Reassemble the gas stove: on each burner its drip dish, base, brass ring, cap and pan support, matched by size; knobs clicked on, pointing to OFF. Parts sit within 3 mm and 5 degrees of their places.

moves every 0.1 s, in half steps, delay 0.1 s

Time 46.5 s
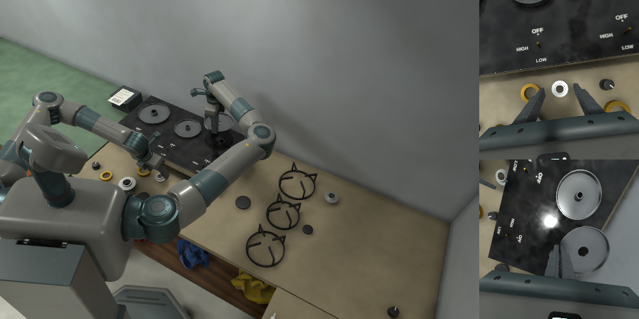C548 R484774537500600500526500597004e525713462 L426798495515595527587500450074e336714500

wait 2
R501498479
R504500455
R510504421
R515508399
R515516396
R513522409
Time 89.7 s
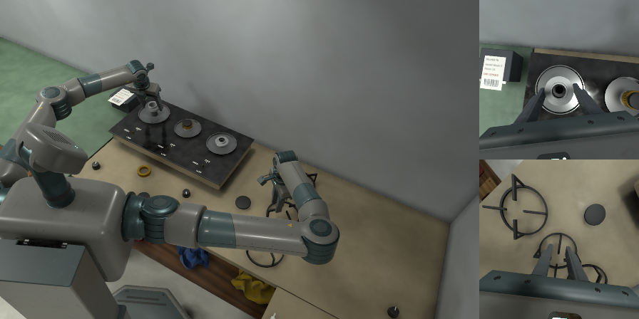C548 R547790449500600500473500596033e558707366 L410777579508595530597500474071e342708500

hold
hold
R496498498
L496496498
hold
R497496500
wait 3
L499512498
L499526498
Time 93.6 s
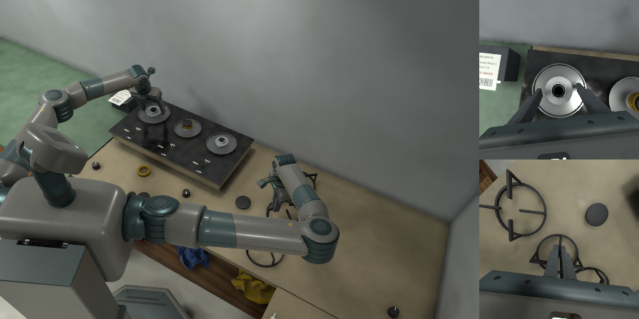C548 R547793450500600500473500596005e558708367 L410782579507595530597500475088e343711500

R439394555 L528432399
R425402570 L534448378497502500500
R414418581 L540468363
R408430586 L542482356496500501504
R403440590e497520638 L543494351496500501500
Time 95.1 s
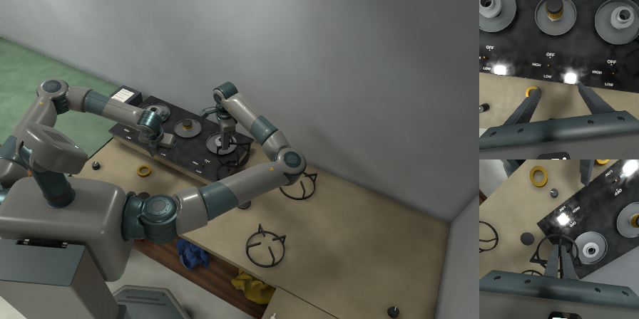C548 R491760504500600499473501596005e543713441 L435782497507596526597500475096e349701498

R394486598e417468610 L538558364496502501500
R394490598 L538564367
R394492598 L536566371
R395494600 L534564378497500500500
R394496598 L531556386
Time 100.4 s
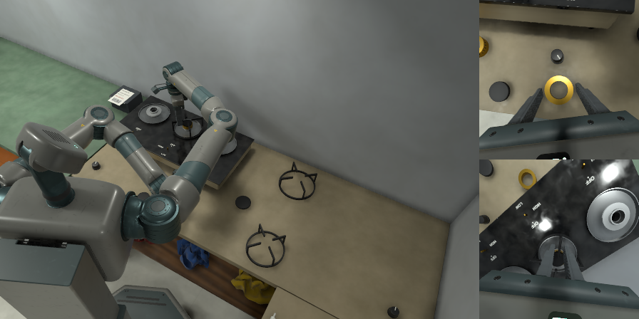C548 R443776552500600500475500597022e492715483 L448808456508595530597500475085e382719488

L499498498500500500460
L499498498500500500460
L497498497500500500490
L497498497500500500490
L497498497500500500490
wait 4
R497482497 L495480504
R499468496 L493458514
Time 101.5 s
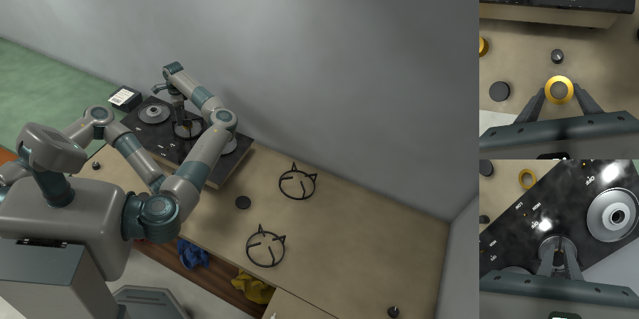C548 R443776552500600500475500597022e492715483 L448808456508595530597500475072e382719488

R509460482501502502500 L486430540
R523462465500508503500 L477412566
R547470438498514504500 L469408591
R566474417498522507513 L464412607
R580480400498526507500 L462424617
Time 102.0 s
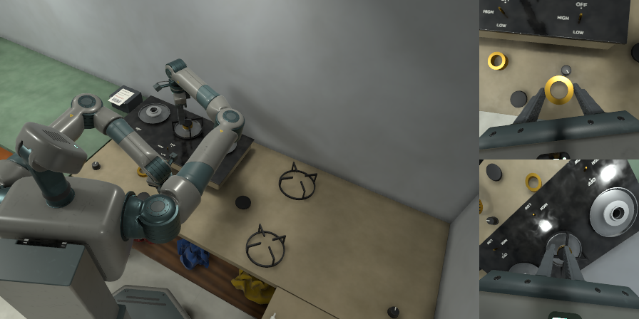C548 R448769546499600500479500598023e498713480 L445794467508595530597500475072e374710492

R586486390499528508512 L460432624
R589492388498528510500 L457440627
R589496385498528510513 L455446631
R590504386498528510500 L453454632
R587508386498528510512 L456460635
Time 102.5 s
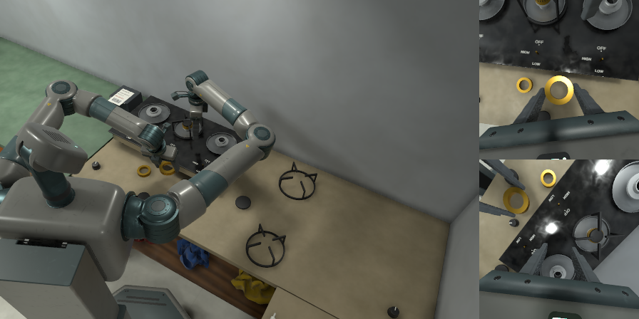C548 R466767524493600501499499600061e524715463 L437781493507595529597500475072e354700497

R589516388498528510500e598510380 L456464635
R587522389498528510512 L454470636
R588528390499528508500 L454474636
R587534392499528508506 L453478638
R585542393501528507500 L453482638
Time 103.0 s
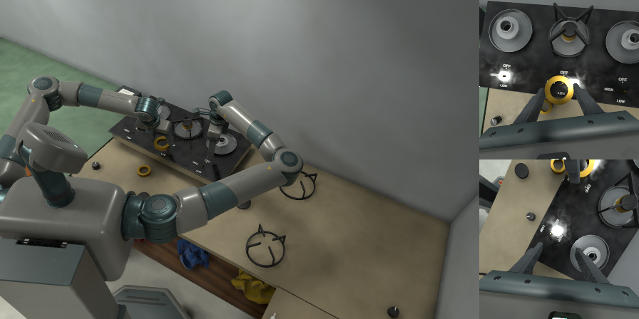C548 R484771502486599503519499598091e544717437 L428775521507595529597500475072e340697499

R582548396501526507500 L453486638
R580556400501526507500 L453490638
R579562401501524507500 L453492638
R577570405501524507500 L453498638
R574576410502522506500 L454500636
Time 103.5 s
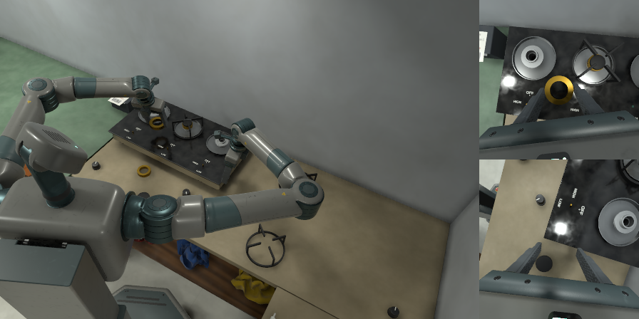C548 R501783482482598507537500593091e557718407 L419773550508595529597500475072e334700499

R566578420502520506500 L458506628
R556576430502518506500 L462508614
R540564448503514503500 L469510591
R528548464 L475506567
R513532479 L486504540
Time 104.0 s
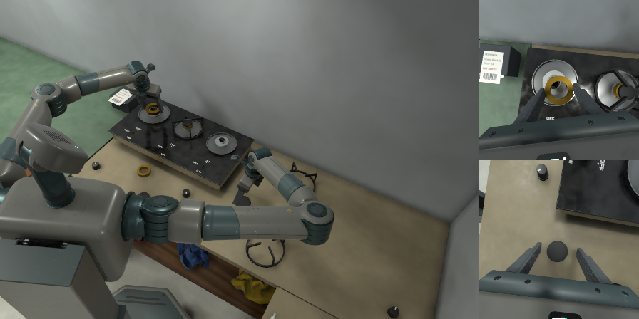C548 R514798467479597511549500587091e559714384 L411775574508595529597500475072e339705500

R505520488500502500500 L491502523
L496500511
hold
L499496498
R499498498
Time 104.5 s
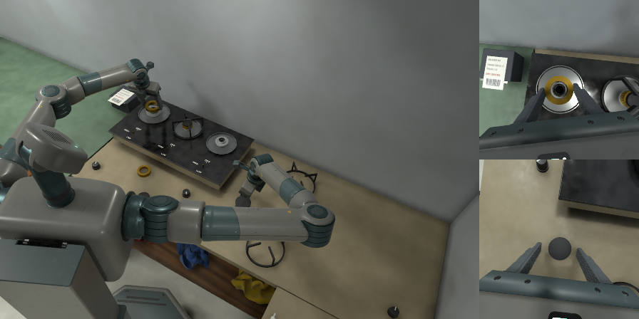C548 R515802465479597512550500587091e559713381 L410776579508595530597500475072e343707500

hold
hold
hold
hold
R497498500
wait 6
L497506497
L497516497
L497524497
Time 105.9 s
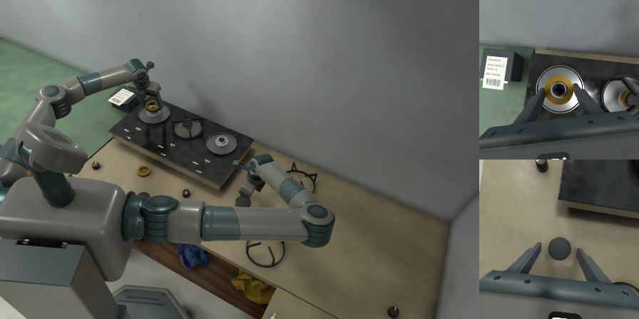C548 R515802466479597512550500587091e559713381 L410776579508595530597500475072e343707500

L496524498
L497518497
L497512497
L497504497
hold
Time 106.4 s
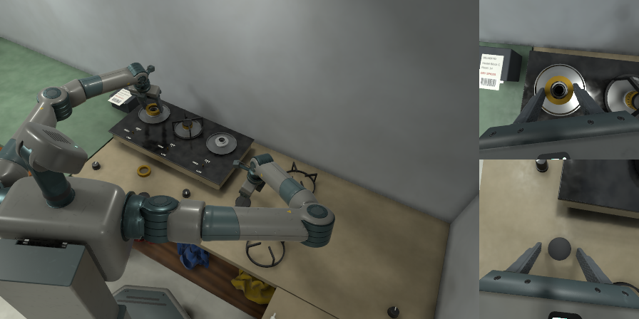C548 R515802466479597512550500587091e559713381 L410781579507595530597500475072e343709500

hold
R498508501 L497498497500500500515
R498518501
R498528501
R499528498500500500489
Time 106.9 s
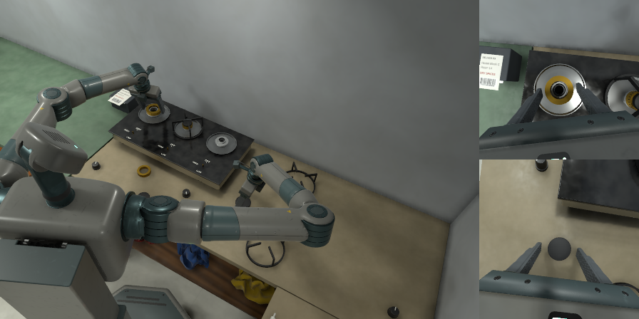C548 R515803466479597512550500587091e559714382 L410781579508595530597500475087e343710500

R497522497
R497514497
hold
R499502498
hold
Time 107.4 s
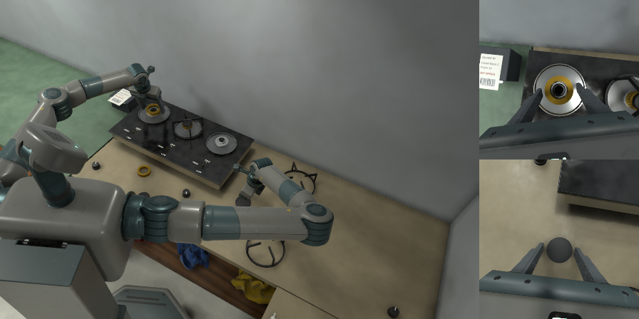C548 R515808466479597512550500587080e559715383 L410781579507595530597500475087e343710500

R499498498500500500460
R499498498500500500460
R499498498500500500460
R499498498500500500490
R499498498500500500490
R497498500500500500490
hold
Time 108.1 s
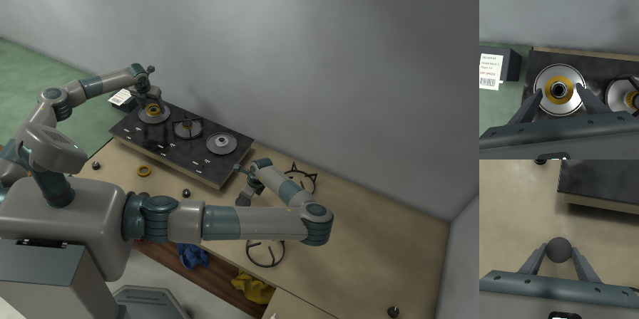C548 R515808466479597511550500587065e559715383 L410781579507595530597500475087e343710500

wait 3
R497476497 L493484495
R496452501 L487466490499500498500
R488414510 L467444476496500501500
R474388522502502499500 L443432459491500502500
R455380540 L417432441487500503500
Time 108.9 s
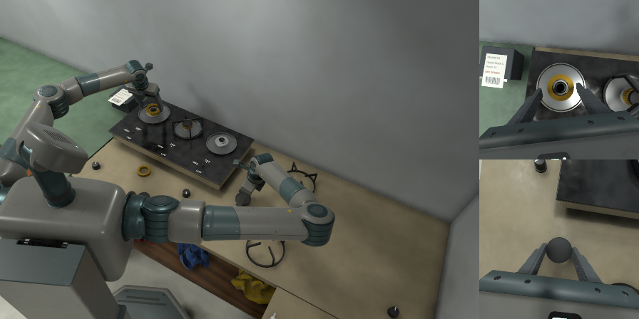C548 R514798468479597512550500587065e559713382 L406774576507596528597500475087e337705500

R439388558500504500500 L401438431484500503500
R423404577500504500500 L391450422483500504500
R415420589500506500500e488518624 L386460418483500504500
R408434596500506500500 L383470415481500505500
R405444599501508502500 L380480412480500504500
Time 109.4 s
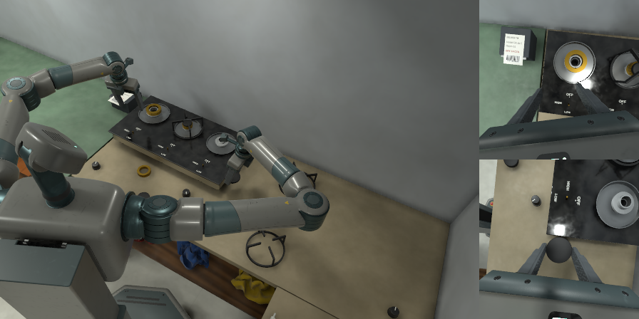C548 R500779483480597512553500585065e558716402 L385764562505598518597500475087e313697497

R401452600501508502500 L379490410478500505500
R404458595 L385496414478500505500
R425470572502504499500 L412500435
R451480548 L444500458490500503500
R474490524 L471500477494500502500e484494493
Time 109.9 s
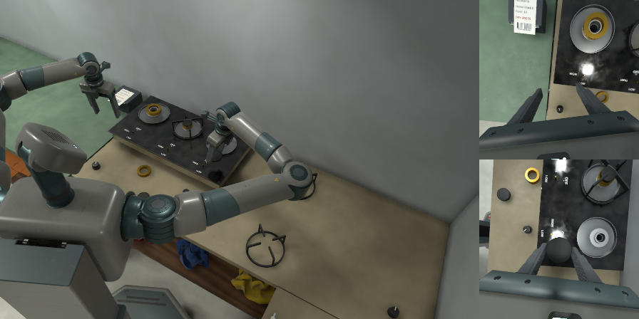C548 R483771500481597513556500583065e550718426 L365763547502600507597500475087e294697492

R484492516501502502500 L483498483e492496496
R486492514 L486498486496500501500
R483492514 L484500487
R482492515500502500500 L484500490
R482492515 L483500488497500500500
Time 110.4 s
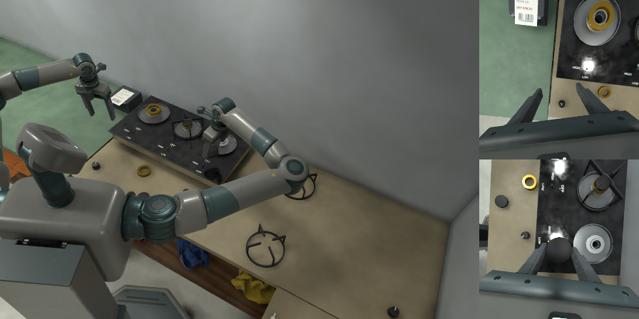C548 R480771504480597514557500582065e548718430 L362763545501600504597500475087e292696491

R482492515e486494527 L484500487
R479492515e489468525 L484500487
R473492514500498500500e488434526 L484500487498500501500e497504500
R477492513500500500500e488402520 L484500487e497502500
R480490517e483380520 L484498487498500501500
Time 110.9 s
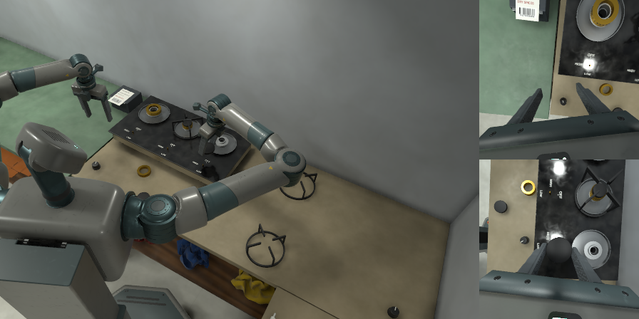C548 R476770507480597513557500582065e546714435 L359764543501600503597500475087e290696490

R481488524500504500500e472366523 L484498487497500500500
R474488532e460372533 L484498487497500500500
R468486537502504499500e450394544 L484500487
R464486538502504499500e446414547 L483502488497500500500
R457486546502504499500e438426554 L484502487
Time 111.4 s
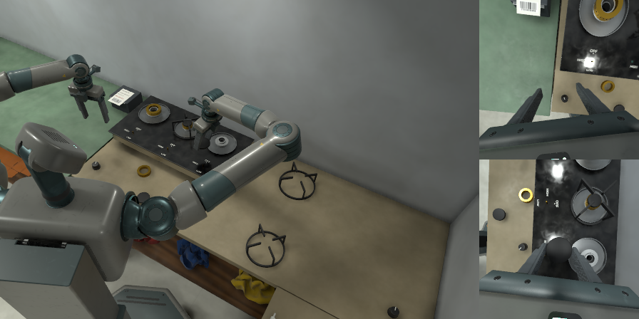C548 R471768513480597514558501581065e540689440 L356764541501600502597500475087e287696489

R437482562500506500500e417426572 L485502489
R421478583500506500500e395432590 L488500489498500501500
R404476598502506499500e383446600
R399478604502506499500e379464598
R396482604503508500500
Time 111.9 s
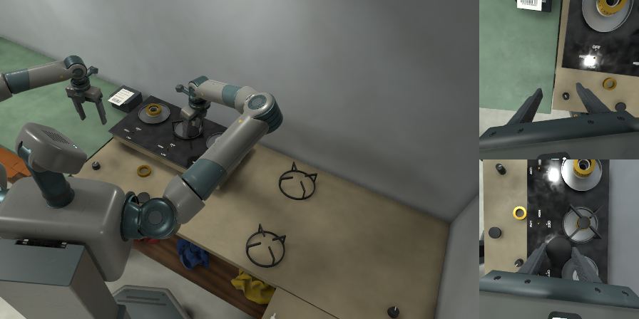C548 R455764531481597514562500579065e519673458 L354764539500600500597500475087e285696488

R399486604503508500500
R399488604503508500500
R399494604503508500500
R398502603
R398512603501508502500
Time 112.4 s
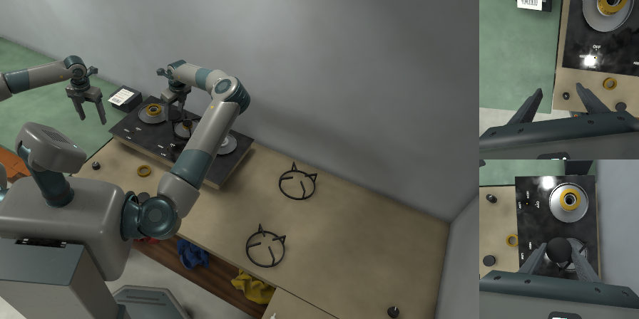C548 R436763551482597515566500575065e500674472 L354764539500600500597500475087e285696488

R401524600
R407536598503508500500
R416548587503506500500 L500498497
R428550576503506500500
R445540556
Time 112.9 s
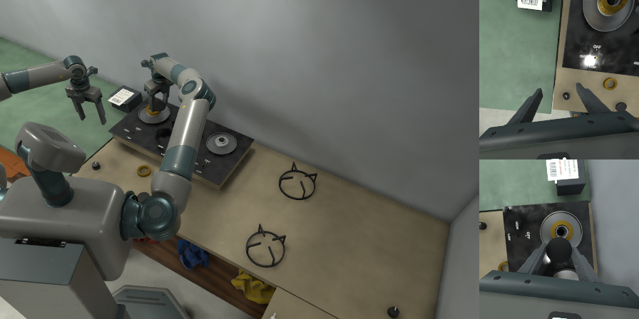C548 R417769571482597516569500572065e472686485 L354765539500600500597500475087e285696488

R461524540503504500500
R478512523
R487504513
hold
R499498498500500500500
